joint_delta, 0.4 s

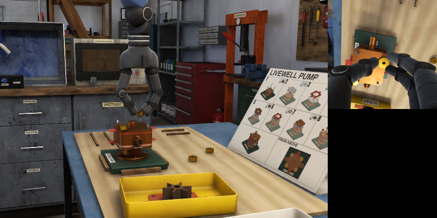R joints 135 5 -133 120 -37 23 -158, 603 57 156, 1 0 -100, 100 -5 1, 14, tips 0 -19 176, 15 18 177, -15 17 178. Torso joints 657. Base. Camera 152 -927 331, 47 87 -16, 88 -47 1

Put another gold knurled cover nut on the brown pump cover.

R498500500500500498501486t500503499i500499500m500497499 B500500500
